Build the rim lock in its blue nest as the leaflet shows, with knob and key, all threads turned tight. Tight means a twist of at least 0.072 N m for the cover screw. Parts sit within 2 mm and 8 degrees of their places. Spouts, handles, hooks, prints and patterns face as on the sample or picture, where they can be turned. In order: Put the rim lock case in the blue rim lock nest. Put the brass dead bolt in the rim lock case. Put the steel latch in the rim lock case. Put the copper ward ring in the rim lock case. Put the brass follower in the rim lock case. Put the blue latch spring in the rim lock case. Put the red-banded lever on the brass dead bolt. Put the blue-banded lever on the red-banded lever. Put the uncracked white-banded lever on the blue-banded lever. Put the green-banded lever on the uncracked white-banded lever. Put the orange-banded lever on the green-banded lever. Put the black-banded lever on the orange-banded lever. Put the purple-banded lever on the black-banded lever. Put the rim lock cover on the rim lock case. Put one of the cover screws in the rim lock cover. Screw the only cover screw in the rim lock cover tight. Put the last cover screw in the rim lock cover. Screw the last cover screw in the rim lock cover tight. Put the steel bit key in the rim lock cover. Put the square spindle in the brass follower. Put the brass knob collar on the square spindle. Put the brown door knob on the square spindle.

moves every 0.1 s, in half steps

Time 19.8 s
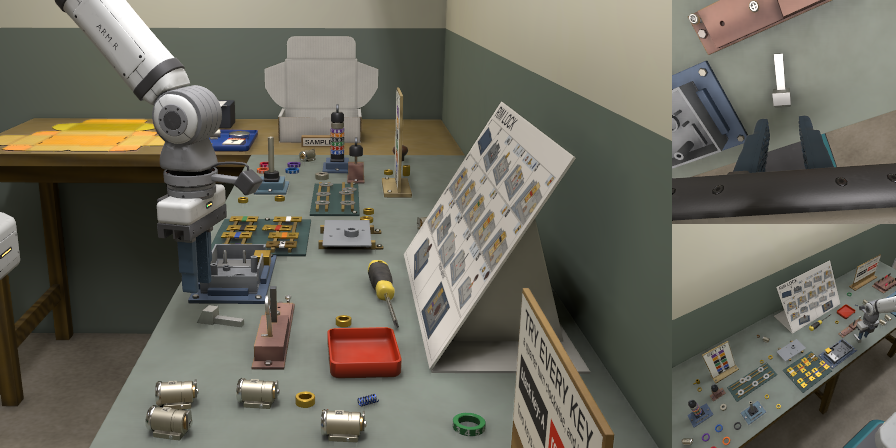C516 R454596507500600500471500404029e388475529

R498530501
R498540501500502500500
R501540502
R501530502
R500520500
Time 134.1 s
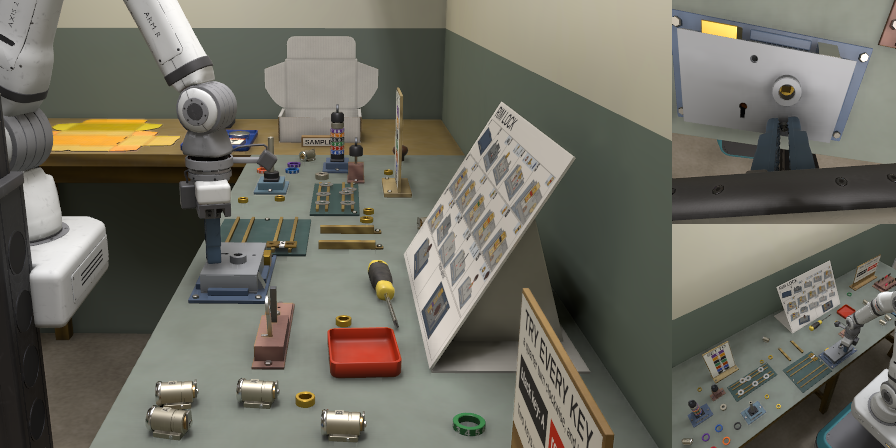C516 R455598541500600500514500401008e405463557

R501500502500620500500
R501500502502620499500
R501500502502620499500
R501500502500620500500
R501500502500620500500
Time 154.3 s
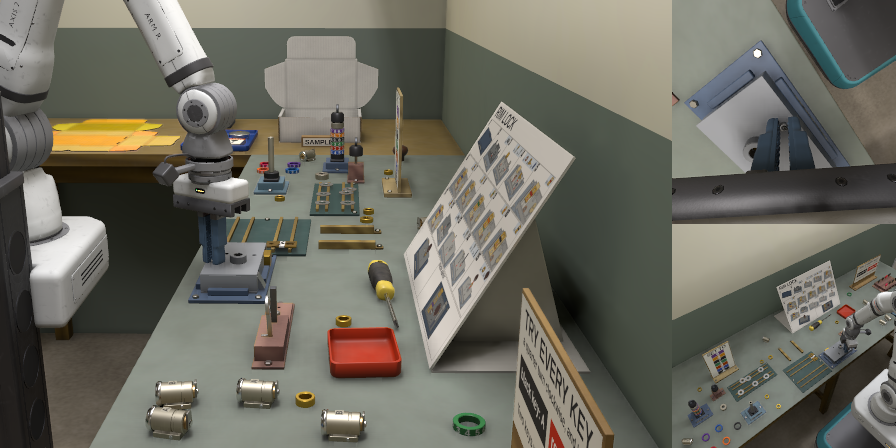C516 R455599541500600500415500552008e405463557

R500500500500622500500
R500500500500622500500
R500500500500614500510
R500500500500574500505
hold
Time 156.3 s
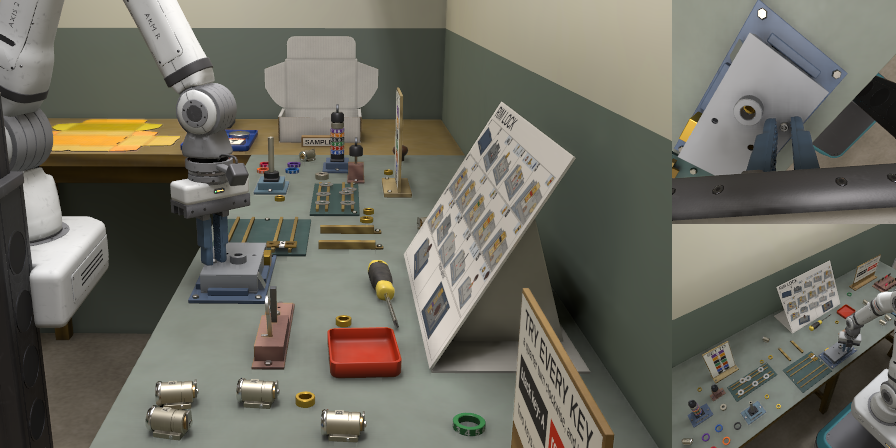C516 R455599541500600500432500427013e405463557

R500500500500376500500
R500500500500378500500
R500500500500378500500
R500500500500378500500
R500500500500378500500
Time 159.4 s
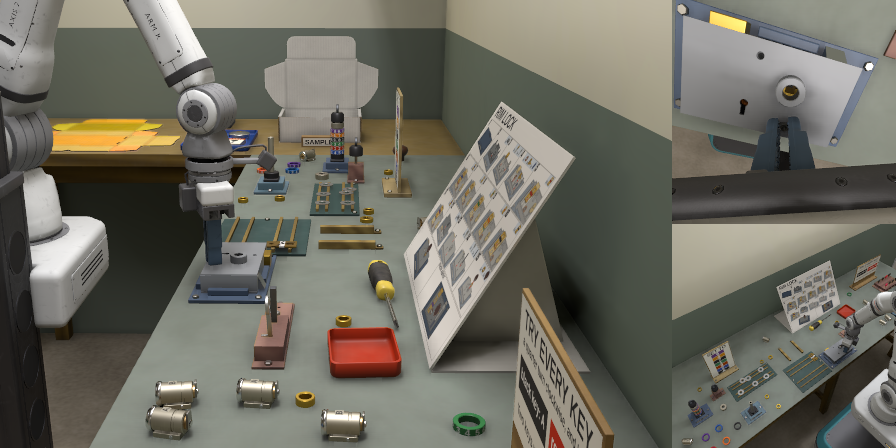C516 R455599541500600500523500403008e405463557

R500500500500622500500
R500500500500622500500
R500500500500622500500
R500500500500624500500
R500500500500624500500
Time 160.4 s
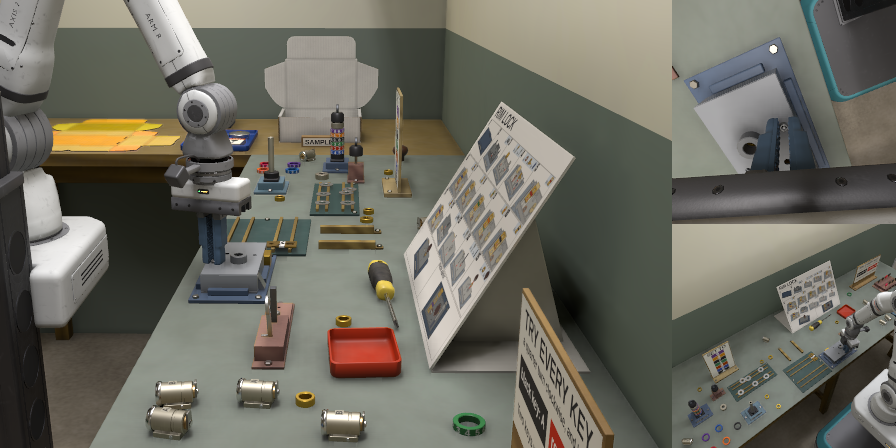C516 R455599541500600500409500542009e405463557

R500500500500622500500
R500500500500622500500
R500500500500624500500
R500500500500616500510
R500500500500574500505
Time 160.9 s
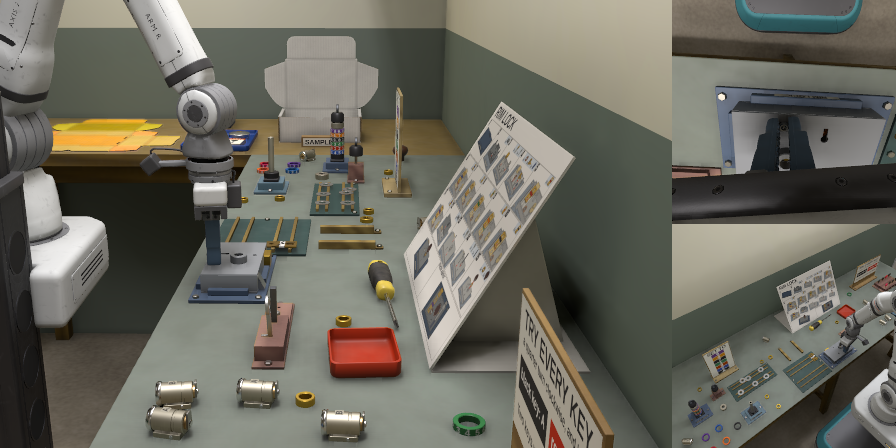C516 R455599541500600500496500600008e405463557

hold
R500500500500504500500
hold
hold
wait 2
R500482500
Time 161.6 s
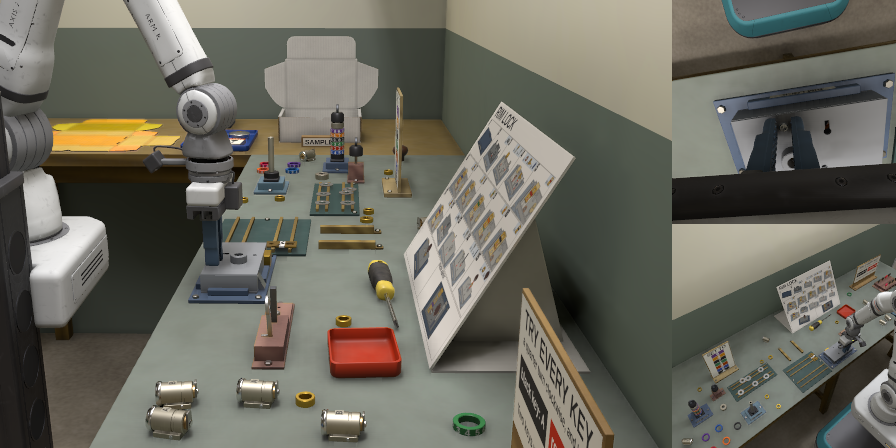C516 R455599541500600500508500600014e405463557

R502464496500494500504
R517458476500466500500
R535464451500432500500
R548478432500410500500
R550492426500400500500
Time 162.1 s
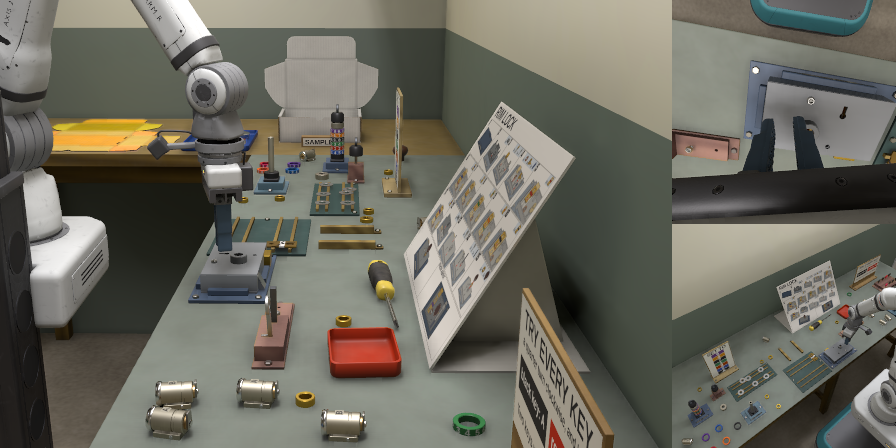C516 R461590532500600500467500594018e403463555

R552502424500394500500
R553506423499394498500
R553506426499394498500
R552508427499398498500
R545512435499408498500
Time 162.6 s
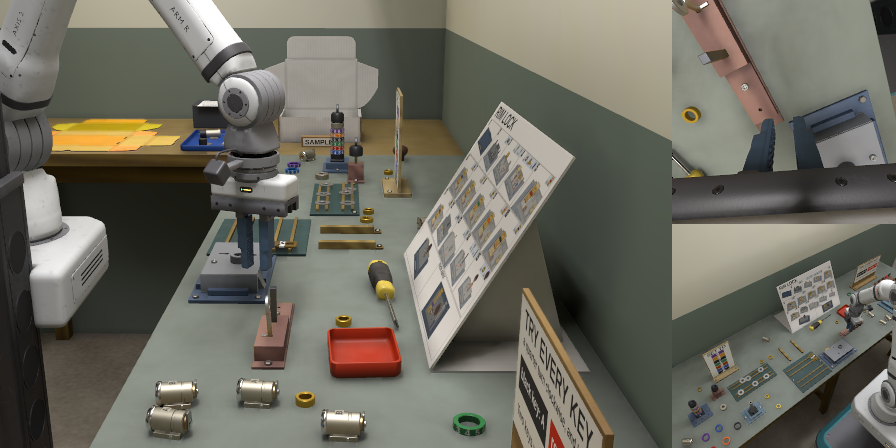C516 R475592512500600501404500527018e414470544

R538514446497424500500
R527516463497446500500
R515516477500468500500
R507510489500484500500
hold
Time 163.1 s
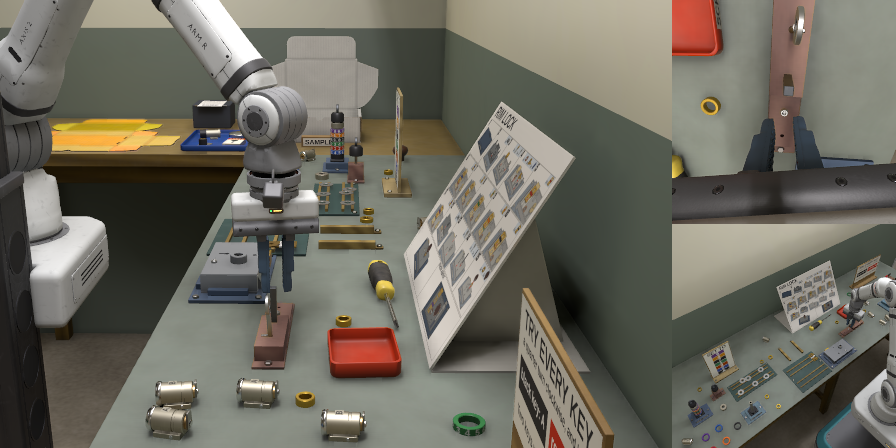C516 R482596503500600500401500484018e421476538

R501500502
hold
R500502500
R498512501
R497524500
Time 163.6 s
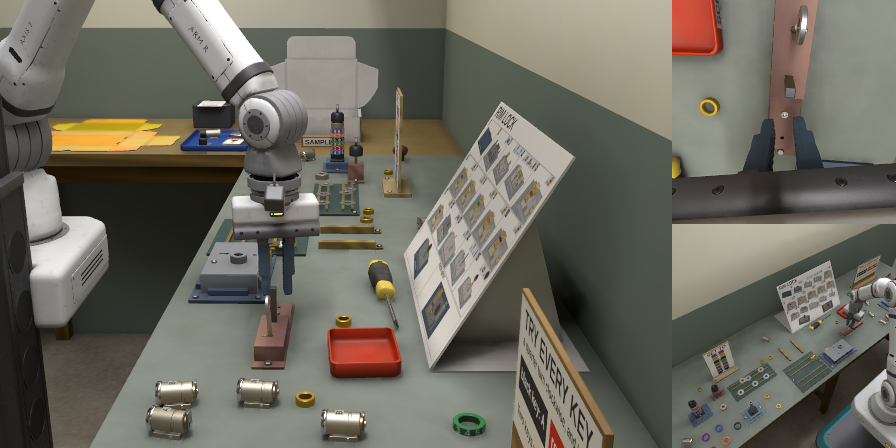C516 R482597503500600500401500483018e421476538

R497534500
R500534500
R500526500
R500518500
hold
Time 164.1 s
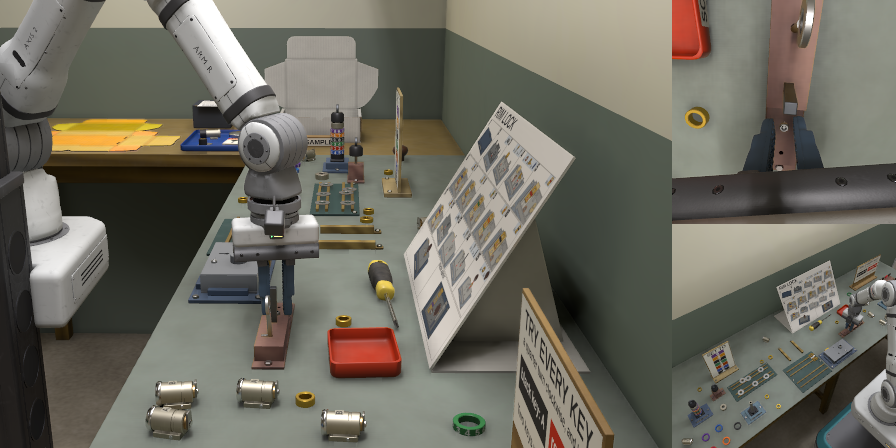C516 R481604503500600500401500483018e424479536

hold
R500500500
R500500500500500500483
hold
hold
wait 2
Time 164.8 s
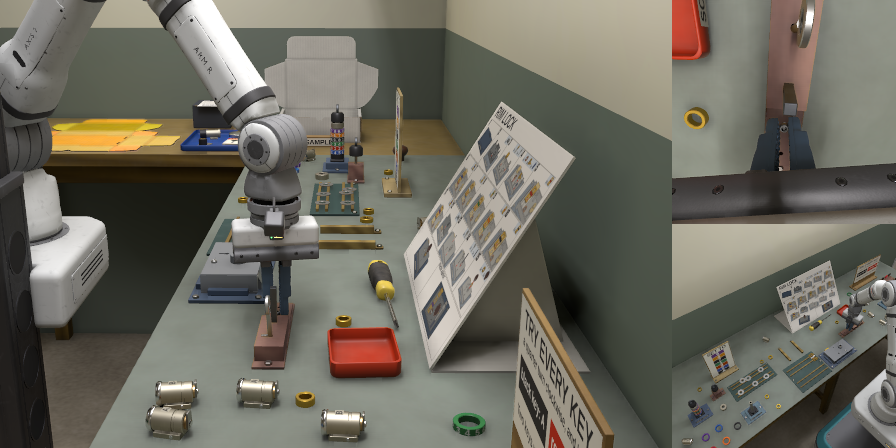C516 R481604503500600500401500483008e425479536

hold
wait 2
R498482501
R498464504500492500500
R495452517500464500500
R493452529500432500500
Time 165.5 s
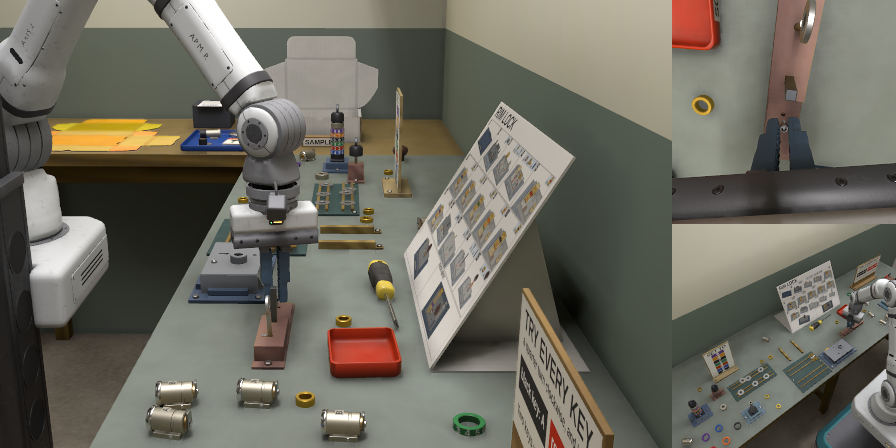C516 R481599504500600500402500478008e421476538

R492460538500410500500
R492472540500402500500
R490484542500398500500
R490488542500396500500
R488492543500398500500
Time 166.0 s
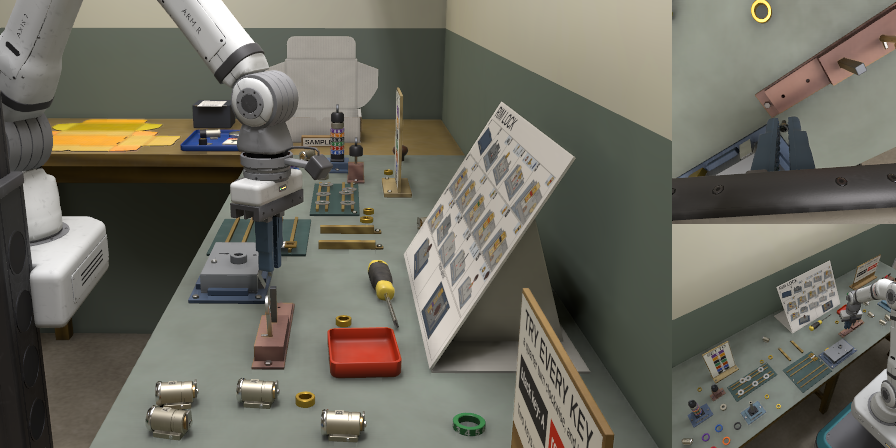C516 R478591515501600500460500408008e415470546

R488494543501398502500
R490496542501398502500
R490496542500396500500
R490498542500396500500
R490498542500398500500
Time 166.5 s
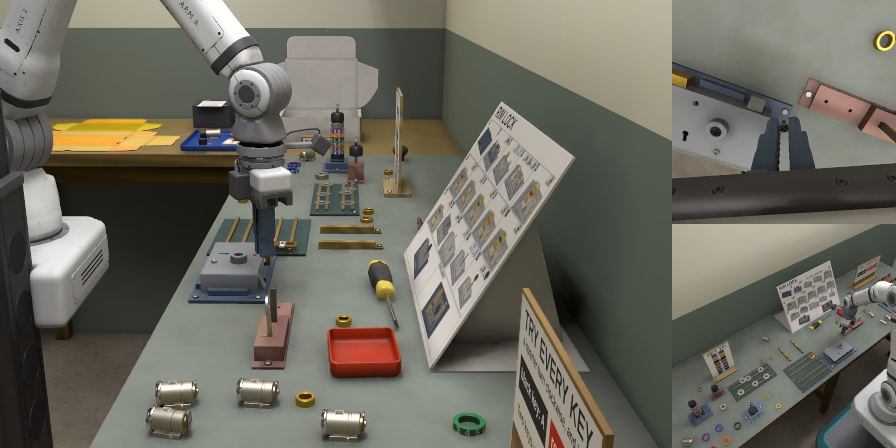C516 R476590525500600500543500410008e412467551

R490498542500398500500
R490500542500398500500
R490500542502398499500
R490500542502396499500
R489500540500396500500
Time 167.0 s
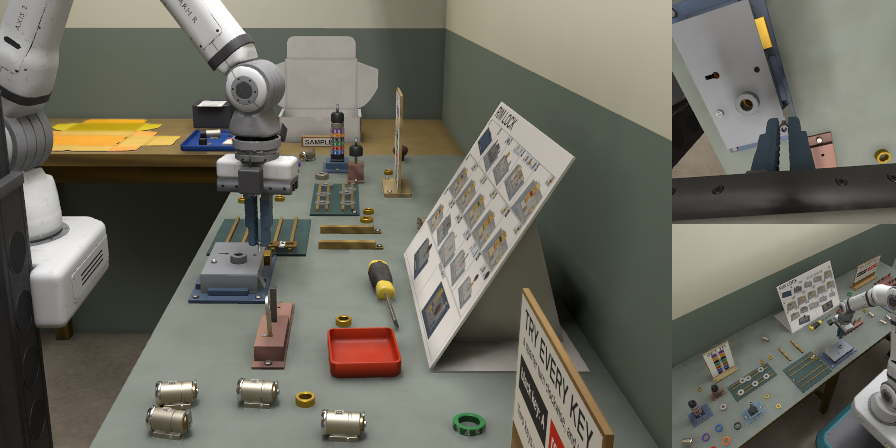C516 R473590536500600501598500481008e410465556

R488500543500398500500
R490502542500398500500
R490506539502402499500
R492508535502412499500
R493510529500428500500
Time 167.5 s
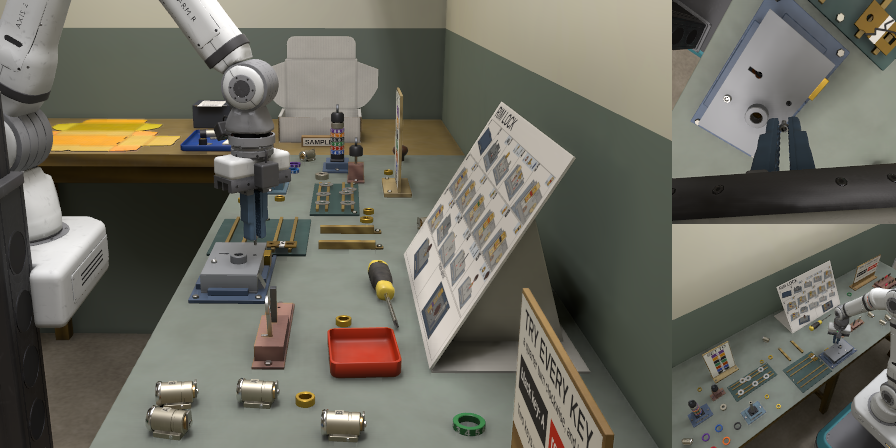C516 R470591548500600501569499572008e408464560

R495514519500452500500
R498518510500476500500
R498514504500490500500
hold
hold
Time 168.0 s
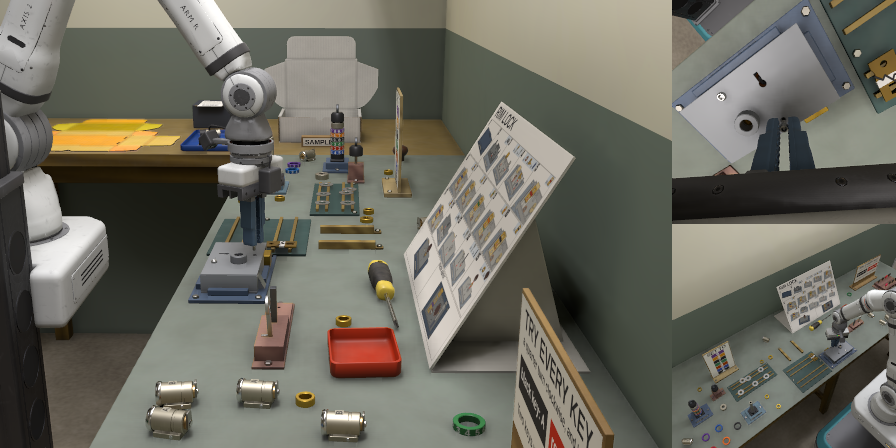C516 R469594550500600500550500587008e410465561

hold
R502502499
R503504497
R502508499
R500512500
R500514500
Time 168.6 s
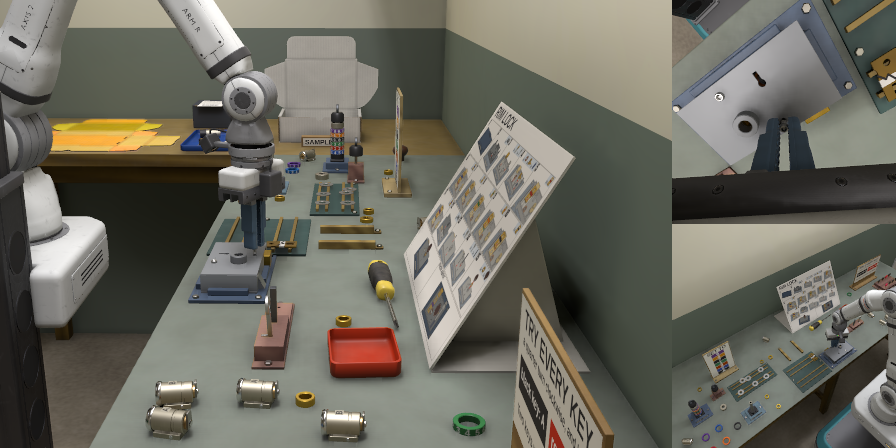C516 R469596550500600500550500586008e411465561

R500512500
R500510500
R500510500
hold
hold
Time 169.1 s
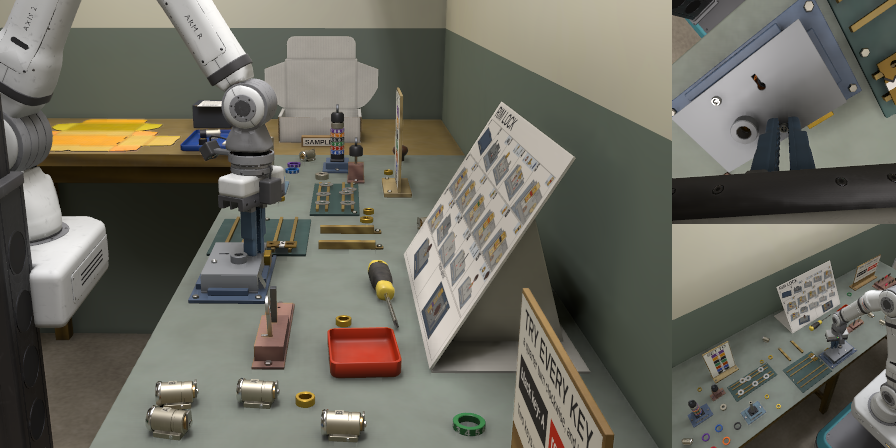C516 R469599550500600500550500586008e413466560

R501502502499550498500
R501502502499598498500
R503502500500618500500
R503502500501620502500
R502502499500622500500
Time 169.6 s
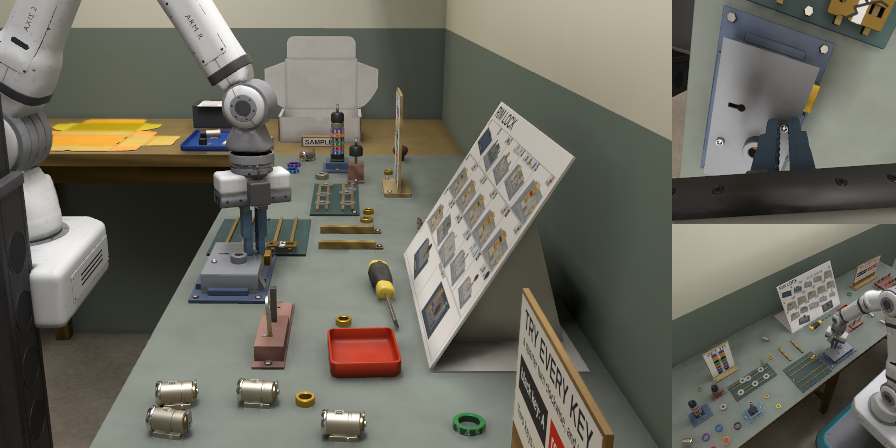C516 R469599550500600500593500537008e413466560

R502502499500622500500
R502500499500622500500
R502500499500622500500
R500500500499622498500
R499500498500620500500
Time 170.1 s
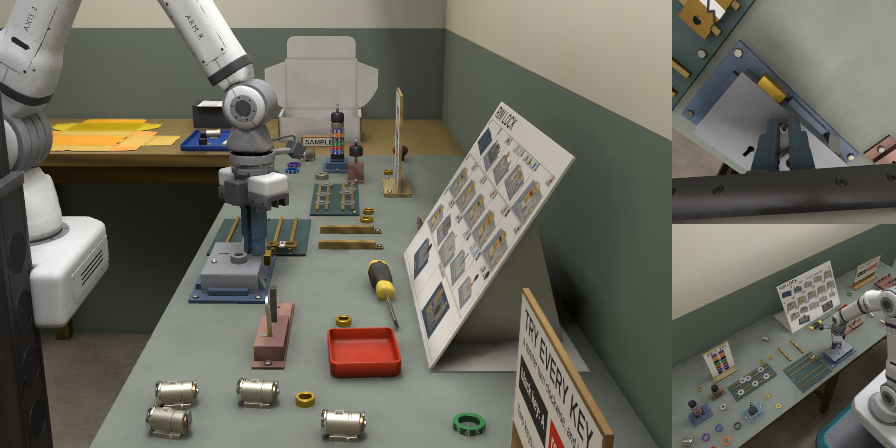C516 R470599550500600500567500426008e413466560

R499500498500620500500
R499500498500620500500
R499500498500620500500
R497500500500620500500
R498500501500620500500
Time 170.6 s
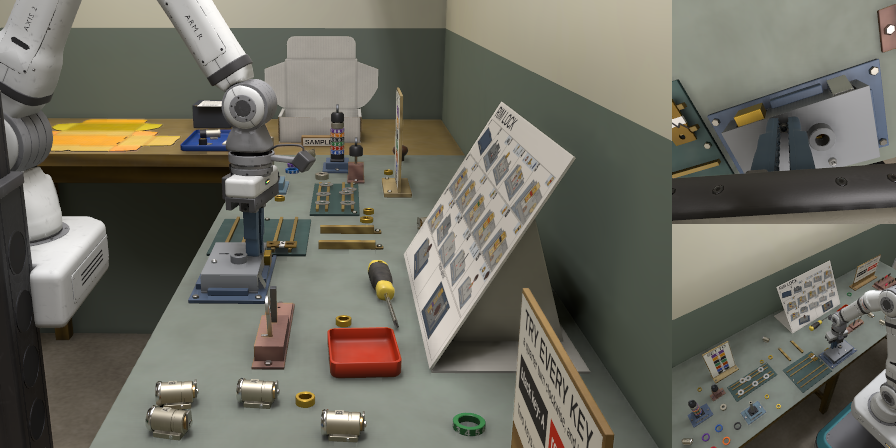C516 R470599550501600500464500407008e413466560

R498500501500620500500
R498500501501620502500
R498500501503620500500
R498500501502620499500
R498500501500620500500
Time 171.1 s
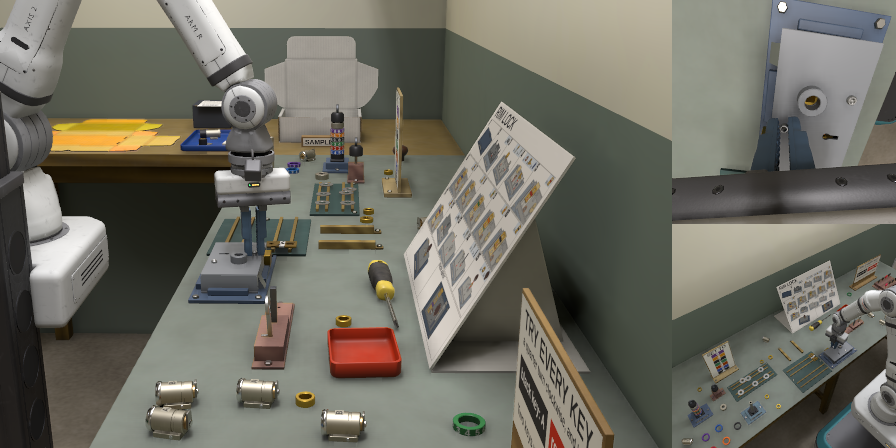C516 R470599550500600500401500489008e413466560

R500500503500620500500
R500500503500620500500
R500500503500620500500
R500500503500620500500
R500500503502620499500
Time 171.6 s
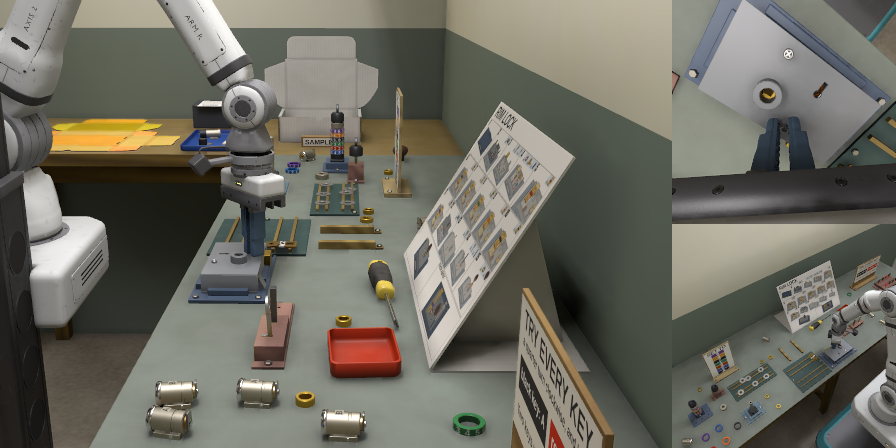C516 R469599550500600500436500577008e413466560

R501500502502612499510
R501500502500572500505
R501500502500528500500
hold
hold
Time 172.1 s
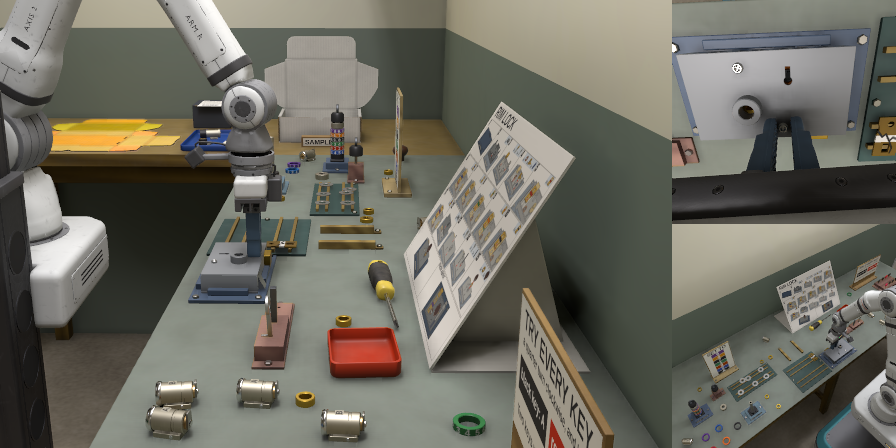C516 R470599550500600500496500600013e413466560

hold
R500498500500450500500
R500498500500400500500
R500500500500378500500
R500500500500378500500
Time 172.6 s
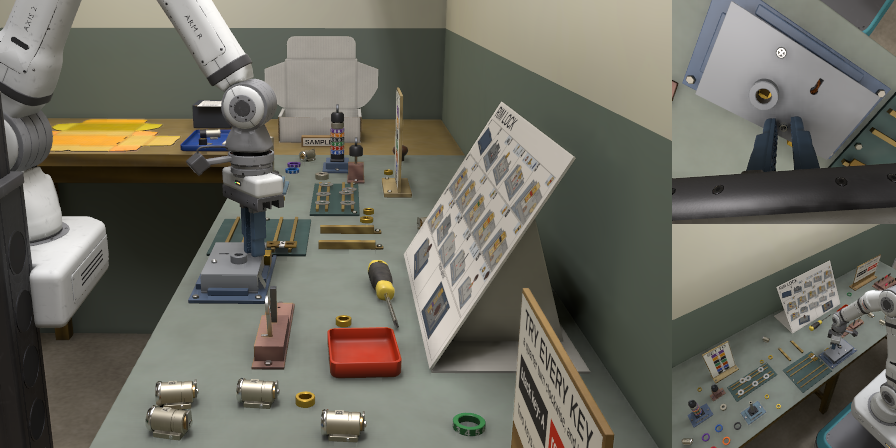C516 R469599550500600500434500575013e413466560

R500500500500378500500
R500500500500378500500
R500500500500376500500
R500500500500376500500
R500500500500378500500
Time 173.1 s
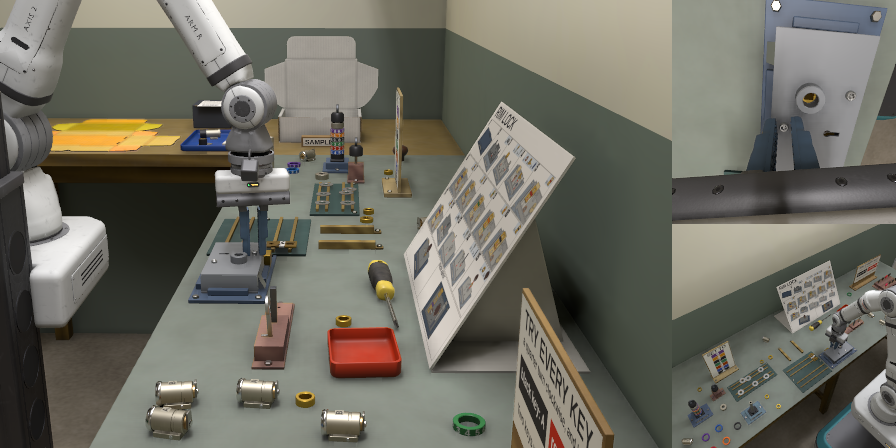C516 R469599550500600500404500473013e413466560

R500500500500378500500
R500500500500378500500
R500500500500378500500
R500500500500378500500
R500500500500376500500
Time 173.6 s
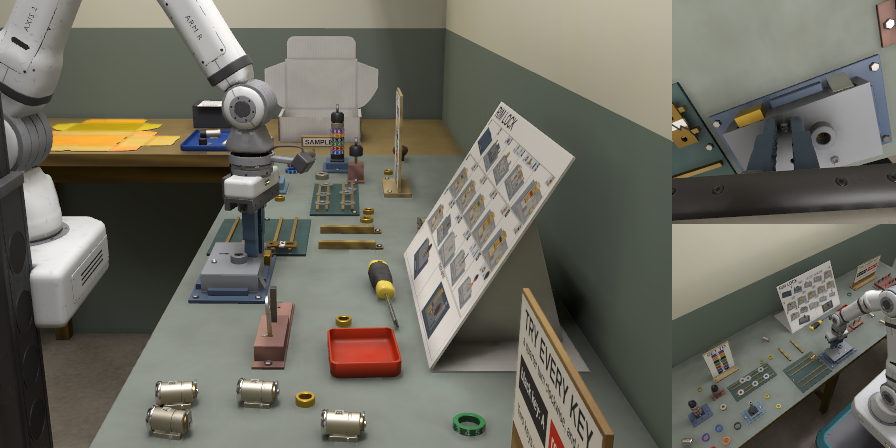C516 R470599550500600500471500404013e413466560

R500500500499376498500
R500500500499378498500
R500500500498378501500
R500500500498378501500
R500500500500378500500
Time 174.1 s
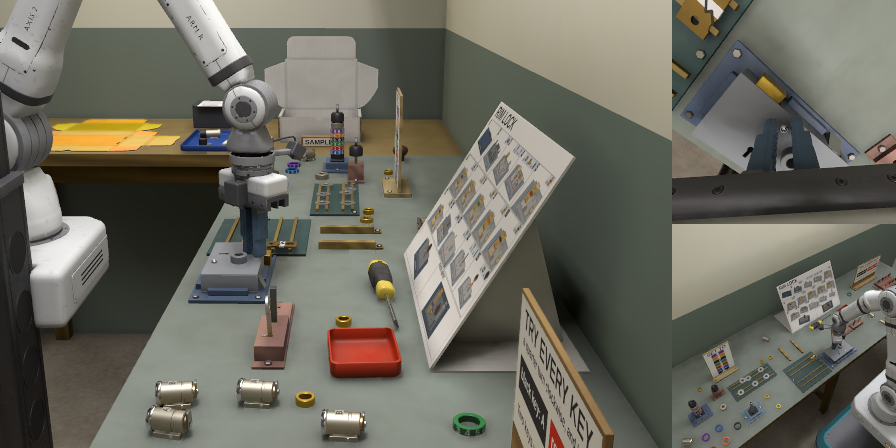C516 R470599550500600500574500433013e413466560

R500498500500376500500
R500498500500376500500
R500500500500378500500
R500500500500378500500
R500500500500378500500
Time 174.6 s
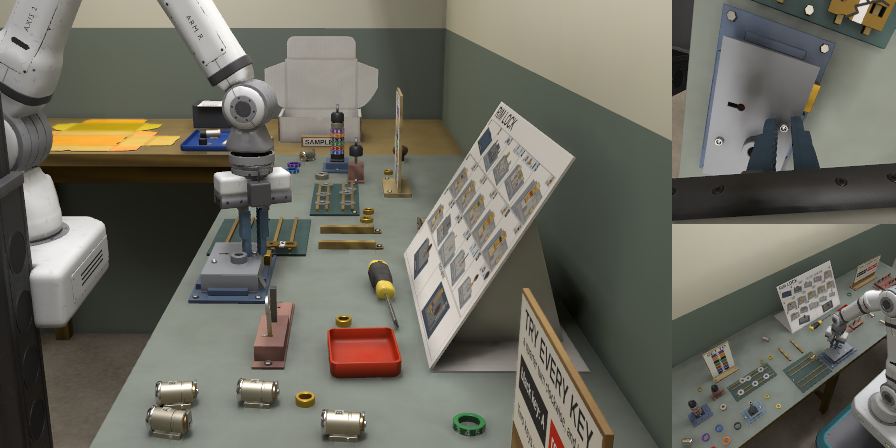C516 R470599550500600500593500538013e413466560

R500500500500378500500
R500500500500386500487
R500500500500426500500
hold
hold
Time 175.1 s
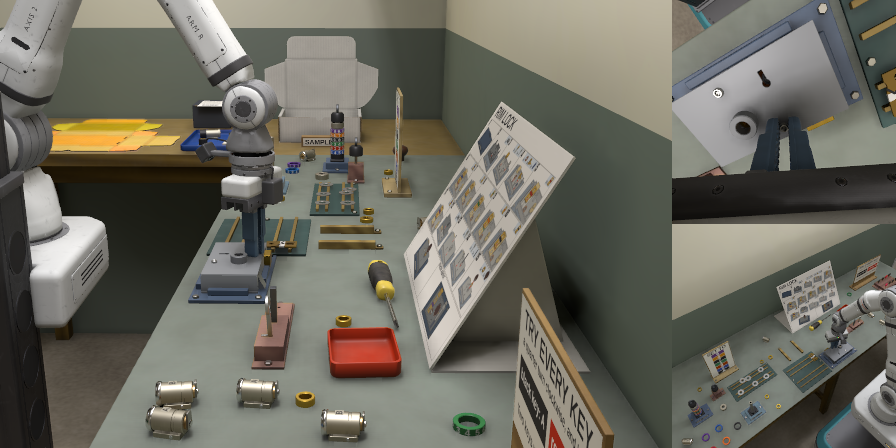C516 R470599550500600500540500592009e413466560

R498500501500500500500
hold
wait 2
R498500501500550500500
R498500501500600500500
R498500501500622500500
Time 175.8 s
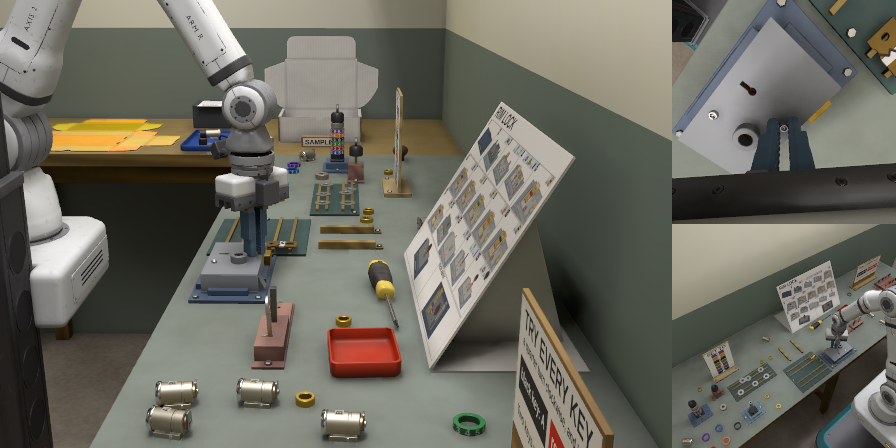C516 R470599550500600500569500573008e413466560

R498500501500624500500
R500500500502624499500
R500500500502624499500
R501500502500624500500
R501500502500622500500
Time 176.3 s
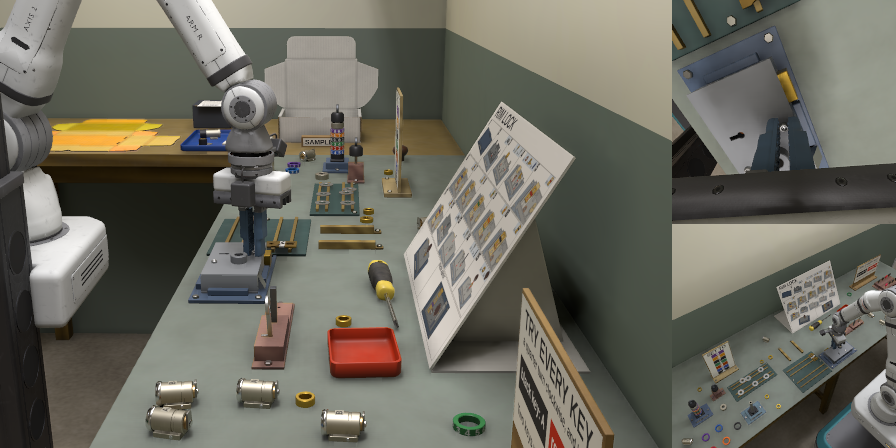C516 R469599550500600499591499459008e413466560

R501500502500622500500
R501500502502622499500
R501500502502622499500
R501500502502624499500
R501500502500624500500
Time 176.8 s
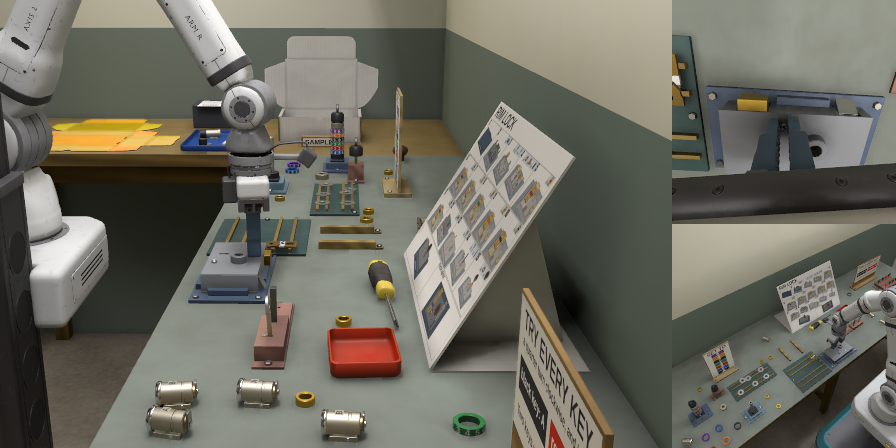C516 R469599550500600500503500400008e413466560

R501500502500622500500
R500500500502622499500
R500500500502622499500
R500500500500622500500
R500500500500624500500
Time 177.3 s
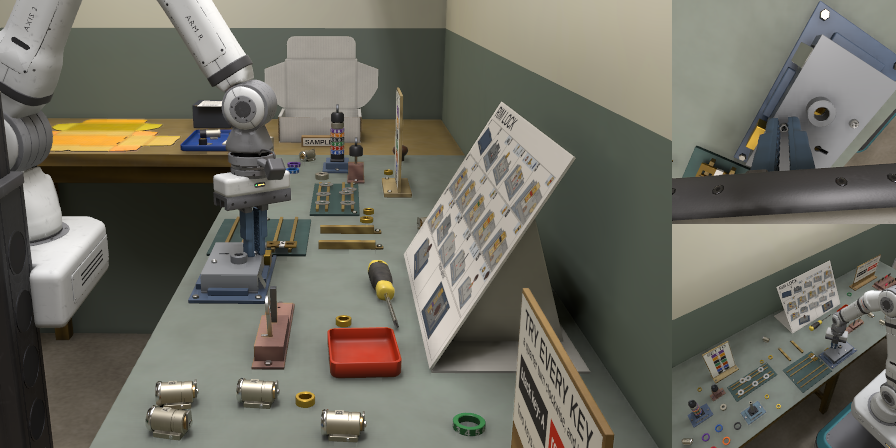C516 R469599550500600500411500454008e413466560

R500500500500624500500
R500500500502622499500
R500500500500622500500
R500500500500622500500
R500500500500622500500
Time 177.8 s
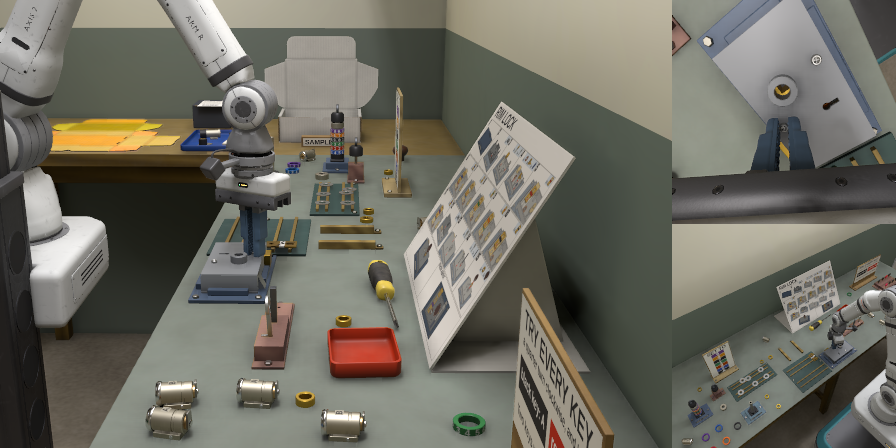C516 R470599550500600500414500550008e413466560

R500500500500624500500
R500500500500624500500
R500500500500614500510
R500498500500572500506
R500498500500528500500
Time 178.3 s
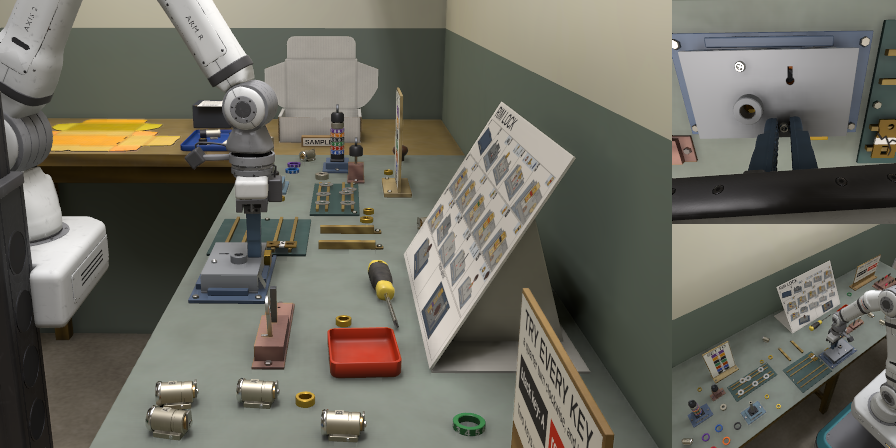C516 R470599550500600500495500600016e413466560

hold
hold
hold
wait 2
R500500500500450500500
R500500500500400500500
